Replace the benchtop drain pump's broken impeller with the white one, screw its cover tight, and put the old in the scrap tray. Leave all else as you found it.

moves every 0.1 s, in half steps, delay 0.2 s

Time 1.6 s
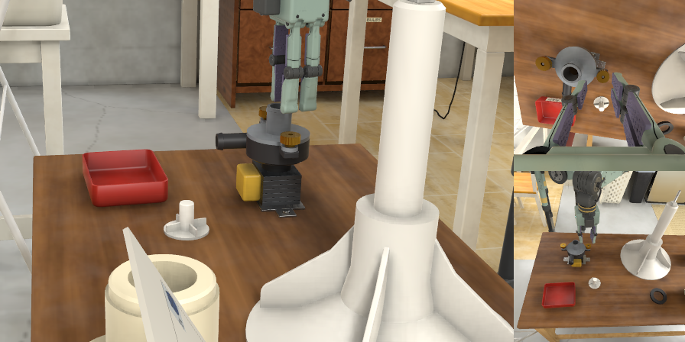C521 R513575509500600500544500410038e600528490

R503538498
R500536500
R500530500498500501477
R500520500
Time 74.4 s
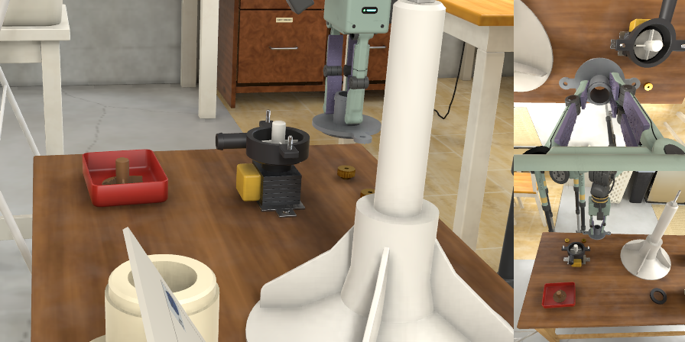C521 R529574503500600500476500597031e617527488

R436532565
R459542542
R481538518
R495524503
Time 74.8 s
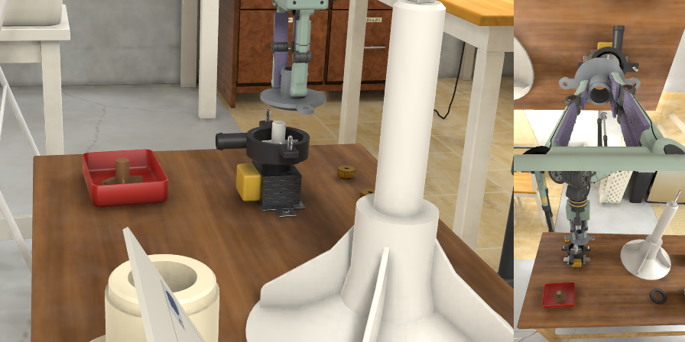C521 R513574519501600500476500597031e598524492

hold
hold
hold
R502504499
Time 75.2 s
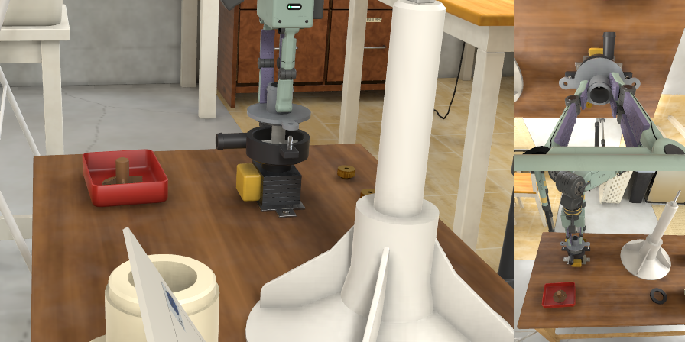C521 R511579521500600500476500597031e596526492

R503508498
R502514499
R500518500
R500520500
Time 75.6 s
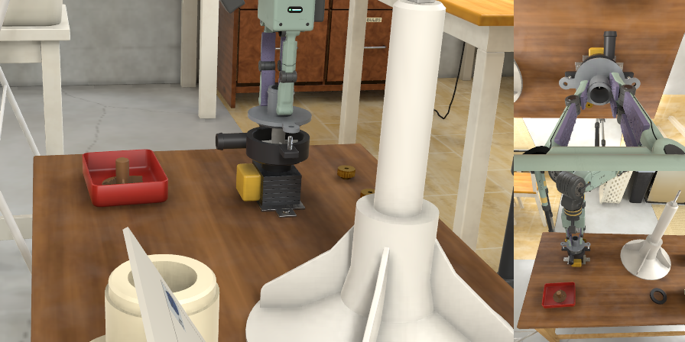C521 R511580521500600500476500597031e596526491

R500518500
R500516500
R500516500
R500512500
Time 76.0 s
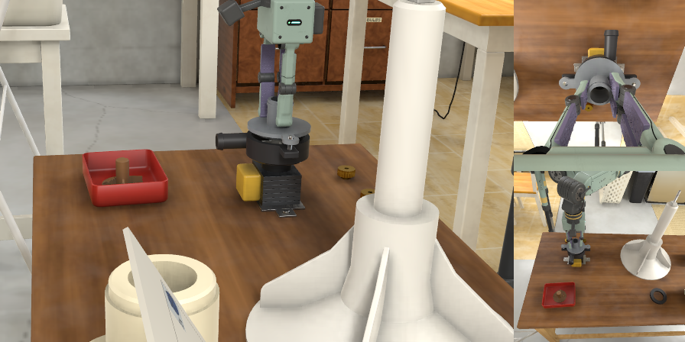C521 R511584521500600500476500597031e596528491

R500508500
hold
hold
R500504500500500500516
hold
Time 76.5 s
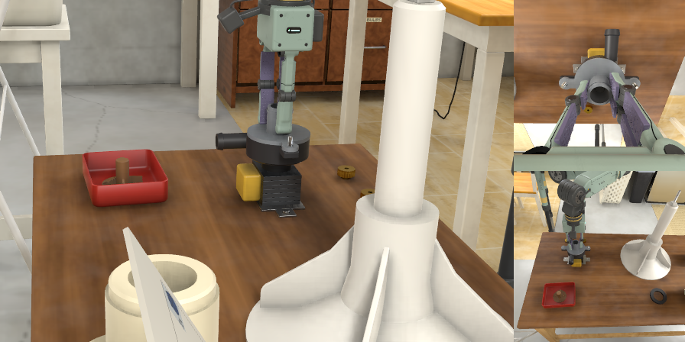C521 R511586521500600500476500597031e596529490

hold
hold
hold
hold
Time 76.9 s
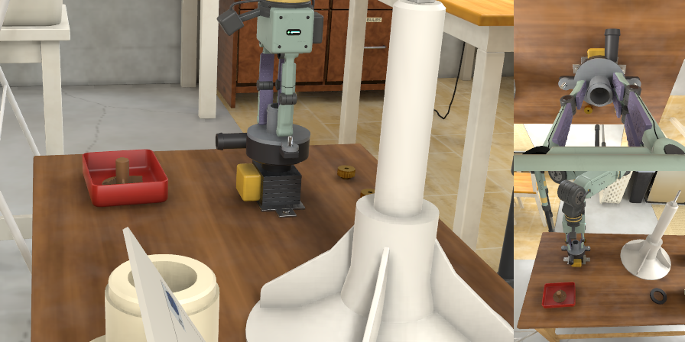C521 R511587521500600500476500597045e596529490

R500490500
R500474500
R500458500500500500491
R502450499499498498500
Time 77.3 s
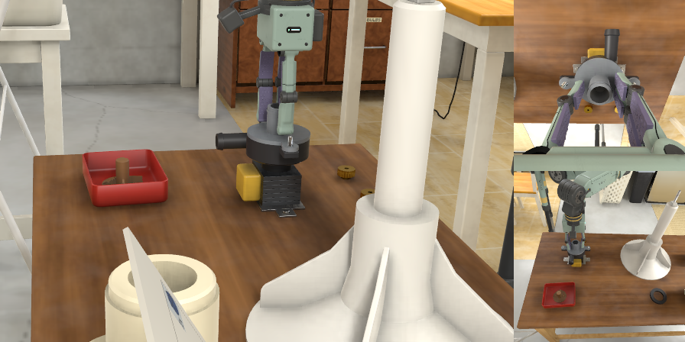C521 R511585521500600500476500597047e596529490

R511452509499490498500
R530466525500476500500e521478505
R551490544500462500500e531504492
R572520559500454500500e538520485
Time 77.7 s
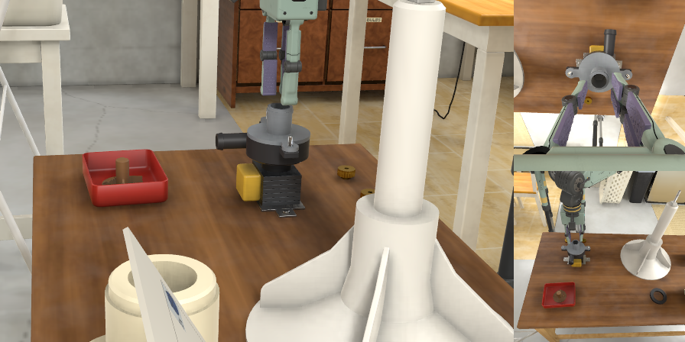C521 R513575522500600500471501596038e596524492

R578548565500452500500e542512487
R577568563500450500500e540508491
R565582554502450499500e523538484
R553594543502450499500e512548482
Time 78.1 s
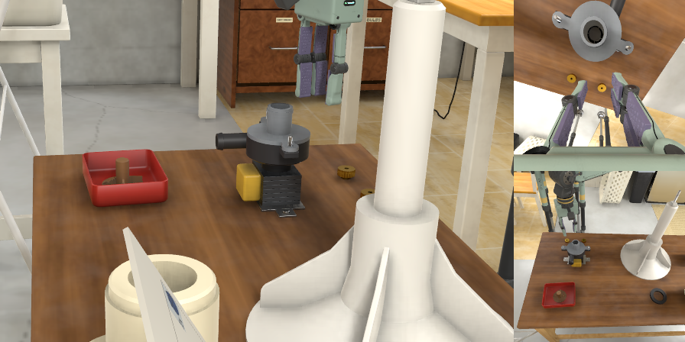C521 R527581534499600499441501581038e605525490

R535584529502454499500
R518562514502462499500
R506536505502474499500
R501516502
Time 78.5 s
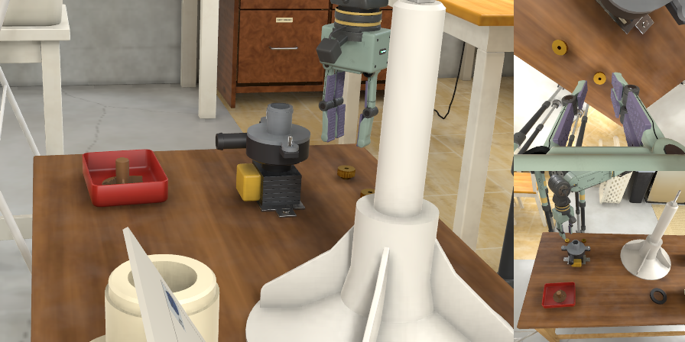C521 R537599542500600499417501556038e608532487

R500504500
R500500500501500502500
hold
hold
